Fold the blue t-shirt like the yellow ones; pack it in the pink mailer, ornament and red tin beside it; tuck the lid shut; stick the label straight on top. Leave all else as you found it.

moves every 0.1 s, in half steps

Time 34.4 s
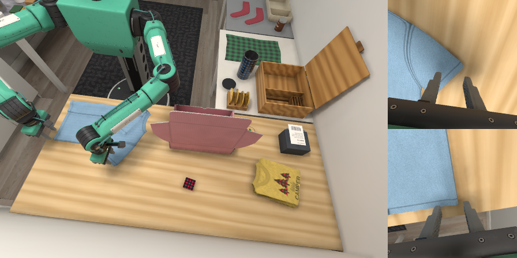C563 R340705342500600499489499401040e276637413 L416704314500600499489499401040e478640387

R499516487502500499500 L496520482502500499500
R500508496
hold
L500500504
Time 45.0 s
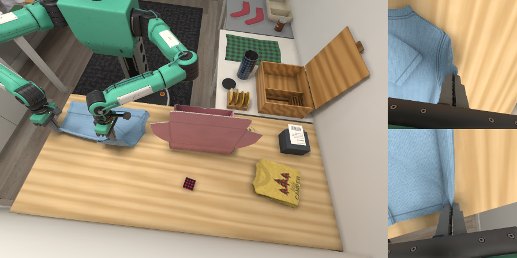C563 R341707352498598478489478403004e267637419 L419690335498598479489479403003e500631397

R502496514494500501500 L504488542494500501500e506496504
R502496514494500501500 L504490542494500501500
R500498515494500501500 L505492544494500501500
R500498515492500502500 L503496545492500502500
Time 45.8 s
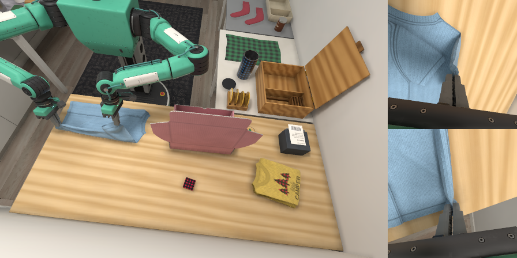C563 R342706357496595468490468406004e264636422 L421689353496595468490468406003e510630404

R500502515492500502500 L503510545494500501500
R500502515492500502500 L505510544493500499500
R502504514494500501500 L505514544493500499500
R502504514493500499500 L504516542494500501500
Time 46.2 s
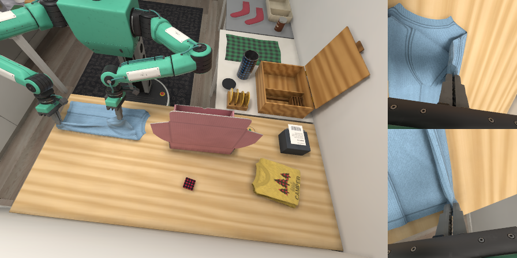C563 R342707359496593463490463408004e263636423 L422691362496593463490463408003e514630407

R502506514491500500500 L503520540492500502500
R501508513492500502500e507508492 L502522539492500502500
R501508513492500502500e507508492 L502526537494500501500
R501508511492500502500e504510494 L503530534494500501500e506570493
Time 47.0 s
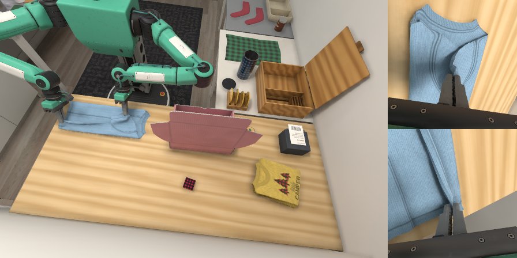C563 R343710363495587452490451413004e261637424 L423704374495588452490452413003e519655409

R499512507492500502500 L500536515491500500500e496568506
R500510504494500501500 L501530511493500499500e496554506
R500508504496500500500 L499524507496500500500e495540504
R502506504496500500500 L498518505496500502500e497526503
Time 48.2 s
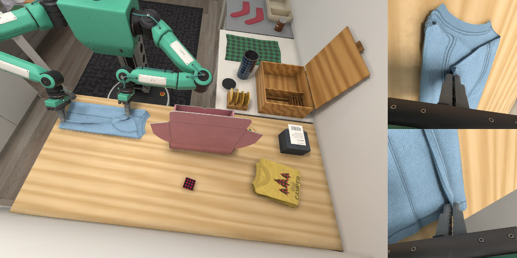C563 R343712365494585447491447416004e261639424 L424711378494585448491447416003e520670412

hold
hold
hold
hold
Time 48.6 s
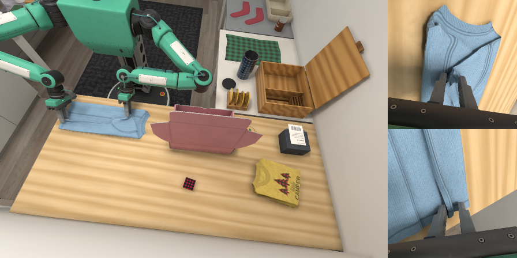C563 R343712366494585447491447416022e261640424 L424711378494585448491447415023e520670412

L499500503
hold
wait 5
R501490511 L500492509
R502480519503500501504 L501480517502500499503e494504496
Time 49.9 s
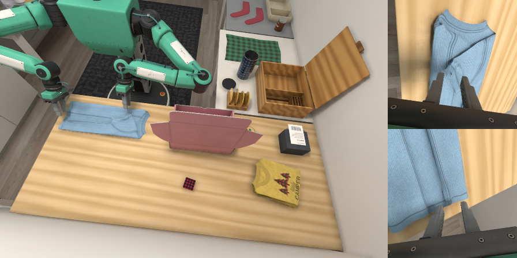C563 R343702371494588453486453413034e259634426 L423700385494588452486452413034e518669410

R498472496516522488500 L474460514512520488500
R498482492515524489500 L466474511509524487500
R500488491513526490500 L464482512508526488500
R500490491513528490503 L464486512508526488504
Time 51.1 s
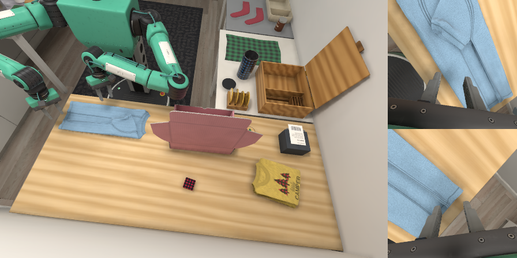C563 R342697364498598482428486432040e263634423 L398692390497596472428479434042e490656391

R498500492510530493500 L455502508507528492500e458486484
R499502494510530493503 L456502509507526492500e456496485
R499502494509530496500 L458502509507526492500e457500487
R499502494509530496500 L457504507507528492500e459490488
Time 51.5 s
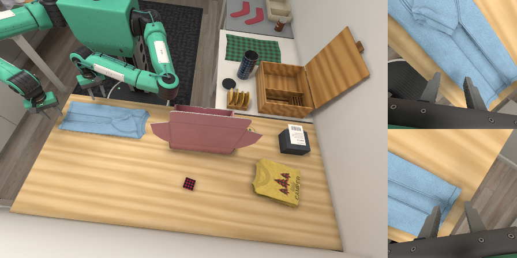C563 R342697362499599490414494449043e264634421 L388692391499598478415487449042e480652387

R498500492509530496500 L456504505507528492500e457490489
R499500494508530494500 L454502506506528493503e456498490
R499502494506530495500 L452504507507528492500e449504490
R500504496506530495500 L450506506507528492500e447506491
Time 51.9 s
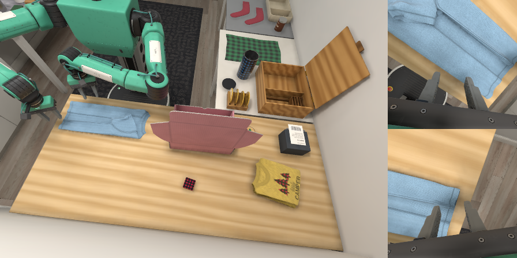C563 R341697360502600496405500470043e266635420 L378693392501599484405496468045e469650385

R500502496506530495500 L445506505507528492500
R501502497505530496500 L441506505507530492500
R500504500505530496500 L435508508507530492500
R501506502505528496500 L431512508507528492500
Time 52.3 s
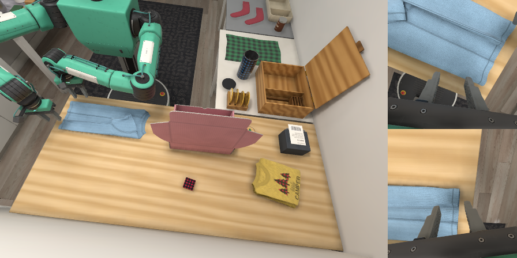C563 R341698359505600499400505493043e266636420 L365694393505599489401503489045e454649383

R503514501502524495500 L428522507508526494500
R503522503500520496500 L430532506506524495500
R502522504501516497500 L439534506505520496500
R503518503501512497500 L451530507503516497500
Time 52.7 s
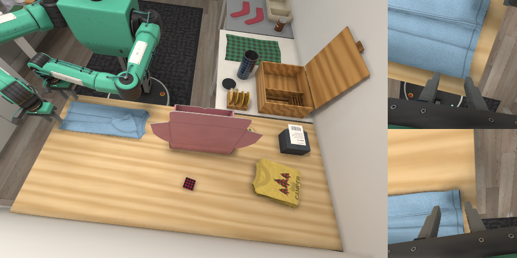C563 R341702359508600499401508507043e265638421 L350701393508599493401508506045e438652385

R503514503499510498500 L465522505502510499500
R504512505500506500500 L476516505502506499500
L488508503502504499500
hold
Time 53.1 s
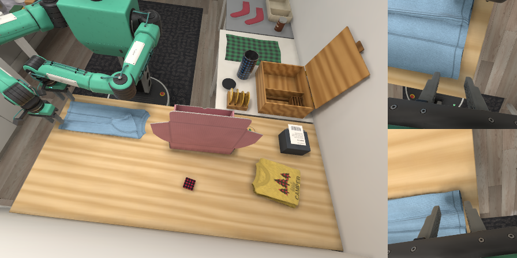C563 R342704359508600499401509511043e265640421 L345703394509599494401510511045e432654386

hold
hold
R501500502
hold
L503500503
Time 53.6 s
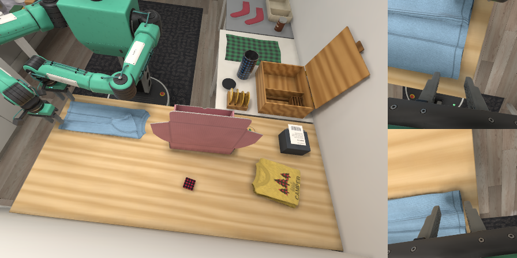C563 R341704359508600499401509511043e265640421 L345703394509599494401509511045e432654386

hold
L503500503
hold
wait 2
R499500503 L499500503 B500501500
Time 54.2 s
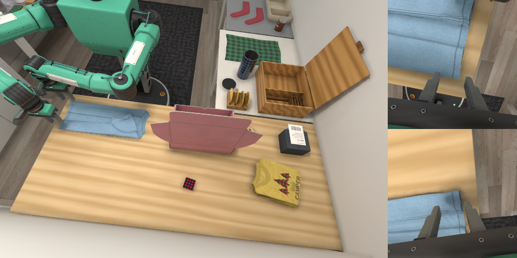C563 R341704359508600499401509511043e265640421 L346703394509599494401509511045e432654386

R495500504 L495500503 B500503500
R491500504 L491500504e490500502 B500506500
R488500503 L487502506 B500508500
R485500505 L483502506 B500509500
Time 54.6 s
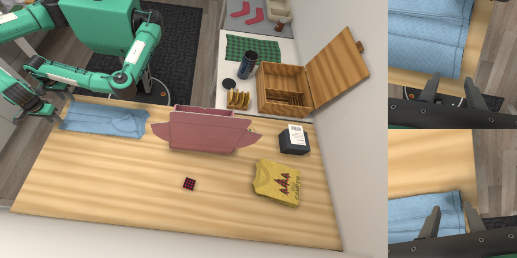C563 R341704359508600499401509511043e265639422 L346703394509599494401509511045e432653386

R478502506 L478502506 B500511500
R476500505 L476500505 B500513500
R476500505 L474500505 B500514500
R474500505 L474500505 B500515500
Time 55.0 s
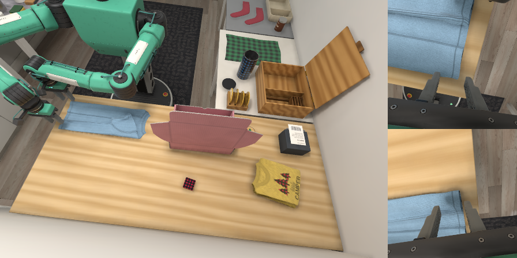C563 R341704359509600499401509510043e267640424 L345703394509599494401509511045e432653387

R469500505 L469500505 B500515500
R469500505 L469500505 B500516500
R471500504 L470500507 B500516500
R471500504 L472500506 B500515499
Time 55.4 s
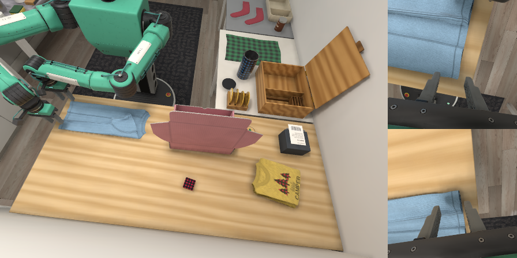C563 R341704359509600499401509511043e270640427 L345703394509599494401509511045e432653388

R474500505 L474500505 B500514500
R474500505 L474502505 B500513500
R478500506 L478502506 B500512500
R482500504 L482500504 B500511500
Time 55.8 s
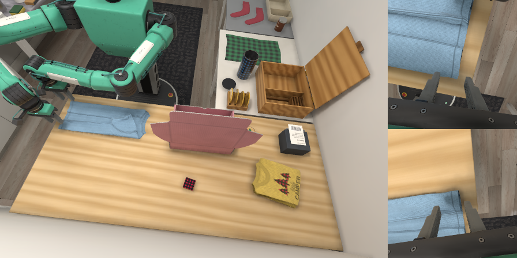C563 R341704359509600499401509511043e272641430 L345703394509599494401509511045e432653390

R486500504 L485500505 B500509500
R490500502 L489500505 B500507500
R493500503 L493500503 B500504500
B500502500
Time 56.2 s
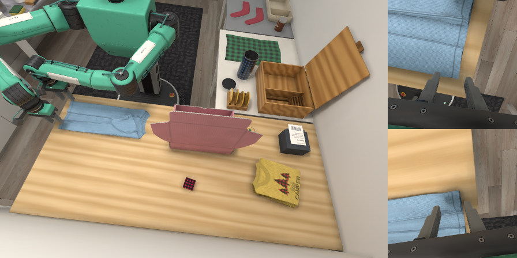C563 R341704359508600499401508511043e274641432 L345703394509599494401509511045e433653391

R499500503
Re513498485
Le500500500
hold
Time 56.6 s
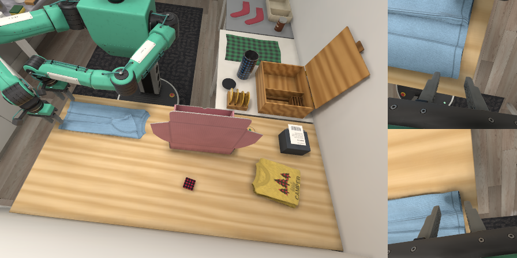C563 R341704359508600499401509511043e274640432 L345703394509599494401509511045e433652391

R503500503 L501500502
hold
hold
hold
R502506504 L503506503
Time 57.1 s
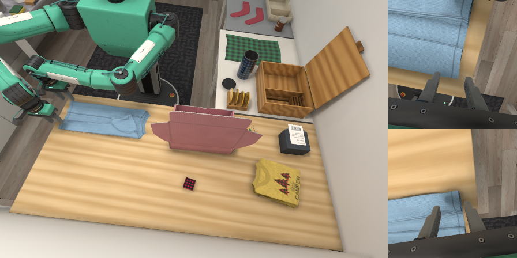C563 R341704359508600499401509511043e274640432 L345703394509599494401509511045e433652391

R500510504 L503512503
R499516503 L503518501
R497522503 L501522502
R497528503 L501528502
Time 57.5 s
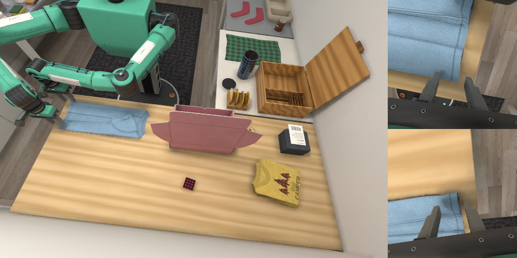C563 R340708359508600499401508511043e274641432 L345707393509599494401509511045e433654391

R498532505 L501532502
R498530505 L501530502
R498524505 L501524502498500501500
R497518503 L502518504
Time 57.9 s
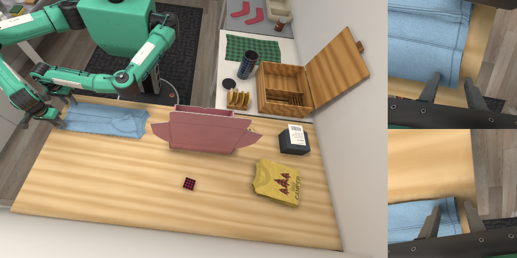C563 R339714360508600499401508511043e274644432 L345713393509599493401509511045e433657391

R499512503 L502514504
R501506502
hold
hold
R502500504
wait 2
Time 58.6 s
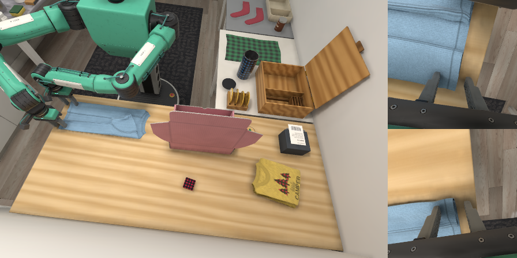C563 R339715360508600499401508511043e273645432 L345714393508599493401509511045e433658391

R503500503
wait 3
R502502504 L503502501
R503504503 L503504501
R503506503 L503506503
R503508503 L503508503
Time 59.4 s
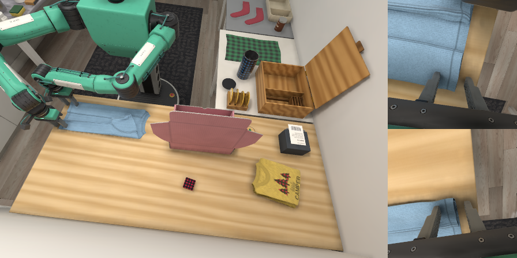C563 R339716360508600499401508511043e274645432 L345715393508599494401509511045e433659391

R501508502 L503508501
R501508502 L501506502
R503508503 L502506504
R503510503 L503508503
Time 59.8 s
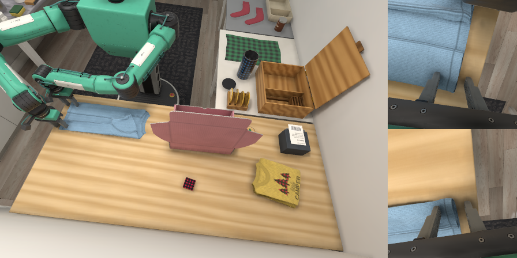C563 R339717360508600499401508511043e274645432 L345716393508599493401509511045e433659391

R505510502500500500494 L505508502501500502493
R508508503 L508508503
R512508501499500498491 L510506502499500498490
R512506503 L512506501
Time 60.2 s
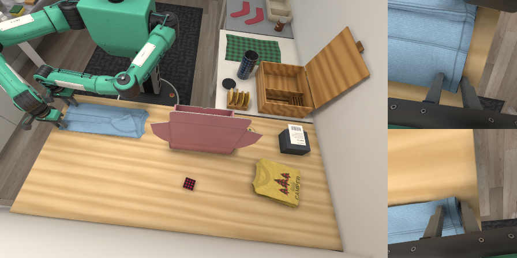C563 R340717360508600499401509511029e274646432 L346716393508599493401508511030e434660391

R510506502500500500490 L512506501502500499490
R510506502500500500490 L513506500502500499490
R510506502501500502495 L512506501500500500494
R512506501 L512506501
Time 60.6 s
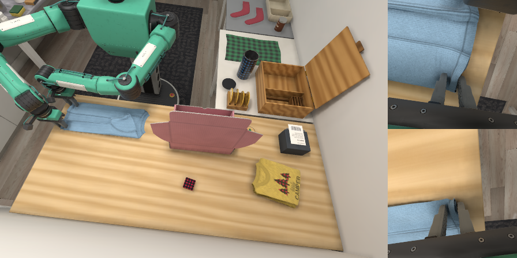C563 R342717360509600498401509511019e275646431 L348716393508599494401509511016e436660390

R512506501500500500490 L512506501500500500492
R512506501 L512506501500500500494
R510508502500500500495 L510506502
R510508502501500502495 L509506500500500500495
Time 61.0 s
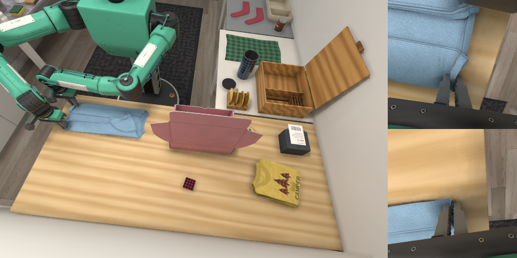C563 R344717360509600498401509511006e275646430 L349716393508599493401509511010e437660389

L507506501500500500495
hold
hold
hold
R503508503500500500490
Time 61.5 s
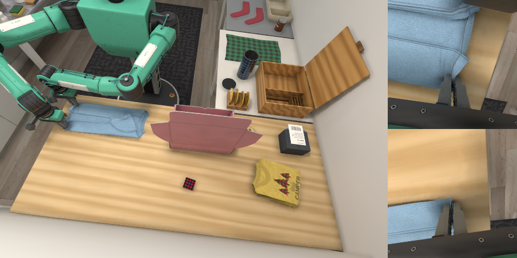C563 R344717360508600499401508511005e276646429 L350716393508599493401509510005e438660389

hold
hold
R503500501 L505500502
R502490499 L505490502
R502478499 L505478502
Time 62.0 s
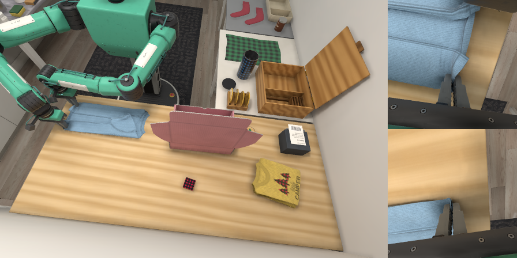C563 R344716359508600499401509511004e276645429 L350715393508599493401509510005e438659389

R504464500 L506466504501500502500
R510454502502500504500 L511456504500500504500
R514450502501500506500 L514452502501500506500
R520452500501500506500 L520452500501500506500
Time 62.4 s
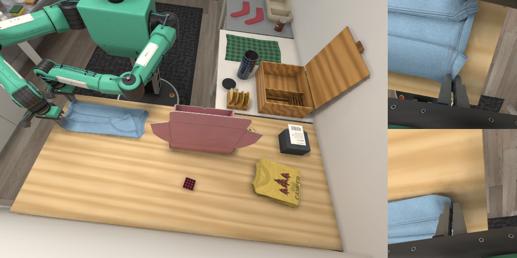C563 R346707359506600499401506511004e277641428 L352706393505600494401506511005e441656387

R522452499502500508500 L522452499501500506500
R524452500502500508500 L525454502501500506500
R529454500501500506500 L527456501503500505500e533484489
R532458498500500504500 L530456499503500505500
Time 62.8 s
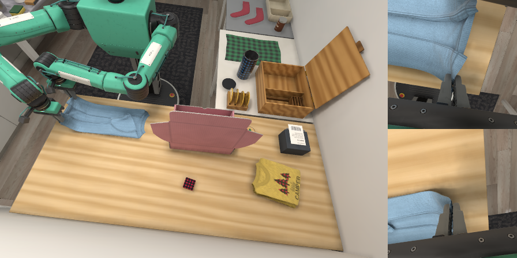C563 R351696358501600500401501511004e281636424 L357696392501600494401501511005e447651385

R534460497500500504500 L534458497500500504500
R537462498501500506500e545480464 L538462500500500504500
R539464499501500506500e546478466 L539464499500500504500
R544466500500500504500 L543468498500500504500
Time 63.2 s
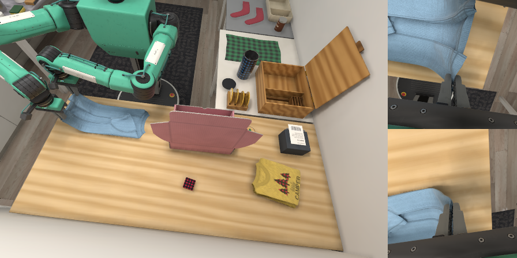C563 R358688357498600500401498511004e288630420 L364687391497600494401498511005e456648383

R546470499500500504500 L543472498502500504500
R547474496501500506500 L546474499502500504500
R547478498501500506500 L547476498501500506500
R550480499500500504500 L549480497
